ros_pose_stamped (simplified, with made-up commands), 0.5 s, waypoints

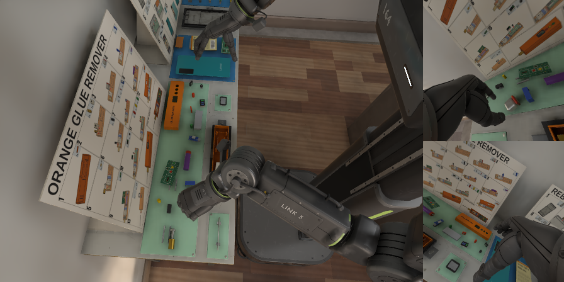R 376 -227 144, 0 21 -98, 100 0 0, 81, tips 13 -10 103, 18 89 104, 3 90 105, -11 90 102, -24 88 86. L 404 144 47, 0 0 -100, -92 -39 0, 18, tips 12 -18 105, 13 -61 106, 6 -37 62, -8 -33 56, -18 -33 49. Base. Camera 369 298 687, 1 -45 -89, -100 -6 2
right_pose: {position: {x: 0.3763, y: -0.2270, z: 0.1441}, orientation: {x: -0.705, y: -0.702, z: -0.075, w: 0.074}}
right_gripper: {position: 0.0806}
right_thumb: {thumb_x: 0.0126, thumb_y: -0.0105, thumb_z: 0.1033}
right_index: {index_x: 0.0177, index_y: 0.0891, index_z: 0.1042}
right_middle: {middle_x: 0.0033, middle_y: 0.0897, middle_z: 0.1052}
right_ring: {ring_x: -0.0105, ring_y: 0.0900, ring_z: 0.1021}
right_little: {little_x: -0.0237, little_y: 0.0879, little_z: 0.0857}
left_pose: {position: {x: 0.4044, y: 0.1439, z: 0.0466}, orientation: {x: -0.834, y: 0.551, z: 0.000, w: 0.000}}
left_gripper: {position: 0.0185}
left_thumb: {thumb_x: 0.0124, thumb_y: -0.0179, thumb_z: 0.1049}
left_index: {index_x: 0.0126, index_y: -0.0611, index_z: 0.1057}
left_middle: {middle_x: 0.0055, middle_y: -0.0368, middle_z: 0.0624}
left_ring: {ring_x: -0.0083, ring_y: -0.0335, ring_z: 0.0555}
left_little: {little_x: -0.0183, little_y: -0.0331, little_z: 0.0495}
base: {forward: 0.0000, left: 0.0000, turn_left: 0.000}

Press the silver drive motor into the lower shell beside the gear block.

right_pose: {position: {x: 0.3763, y: -0.2270, z: 0.1438}, orientation: {x: -0.705, y: -0.702, z: -0.075, w: 0.074}}
right_thumb: {thumb_x: 0.0125, thumb_y: -0.0103, thumb_z: 0.1033}
right_index: {index_x: 0.0178, index_y: 0.0890, index_z: 0.1043}
right_middle: {middle_x: 0.0033, middle_y: 0.0896, middle_z: 0.1053}
right_ring: {ring_x: -0.0106, ring_y: 0.0899, ring_z: 0.1022}
right_little: {little_x: -0.0237, little_y: 0.0878, little_z: 0.0858}
left_pose: {position: {x: 0.4082, y: 0.1409, z: 0.0437}, orientation: {x: -0.837, y: 0.548, z: 0.001, w: 0.000}}
left_gripper: {position: 0.0180}
left_thumb: {thumb_x: 0.0124, thumb_y: -0.0181, thumb_z: 0.1049}
left_index: {index_x: 0.0120, index_y: -0.0603, index_z: 0.1053}
left_middle: {middle_x: 0.0047, middle_y: -0.0367, middle_z: 0.0629}
left_ring: {ring_x: -0.0083, ring_y: -0.0334, ring_z: 0.0556}
left_little: {little_x: -0.0181, little_y: -0.0331, little_z: 0.0496}
base: {forward: 0.0000, left: 0.0001, turn_left: 0.000}
